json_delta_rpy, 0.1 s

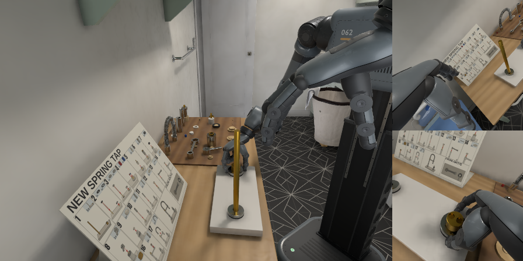R 478 -206 43, 19 35 -92, 85 -52 -2, 35, tips 17 12 124, 27 81 125, 6 45 64, -14 43 57. L 699 213 421, 1 0 -100, -57 82 -1, 96, tips 17 13 122, 29 -106 123, 6 -107 125, -18 -107 121. Base. Camera 983 374 570, -46 -78 -42, -85 53 -6

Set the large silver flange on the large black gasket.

{"right": {"grip": 0.40, "thumb": {"thumb_x": 0.0, "thumb_y": -2.4, "thumb_z": -0.1}, "index": {"index_x": 0.5, "index_y": 2.5, "index_z": 0.0}}}
